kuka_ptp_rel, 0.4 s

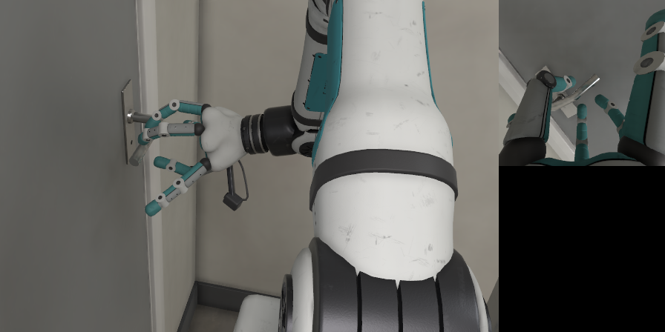R joints 81 55 101 89 71 -155, 376 -500 1026, 95 3 -30, 30 1 95, 45, tips 0 -30 147, 112 -37 129, 19 26 146, -18 24 146, -112 -37 129. Torso joints 822. Camera 113 273 1621, 11 -78 -61, -98 -19 6

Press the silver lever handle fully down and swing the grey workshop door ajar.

PTP_REL {A1 -3.70, A2 1.81, A3 -1.73, A4 3.50, A5 -1.54, A6 -0.02}
GRIP(23.6)
SET_thumb({thumb_x 0.0, thumb_y 9.6, thumb_z 0.0})
SET_middle({middle_x -6.6, middle_y -8.5, middle_z 0.1})
SET_ring({ring_x 6.2, ring_y -8.8, ring_z 0.2})
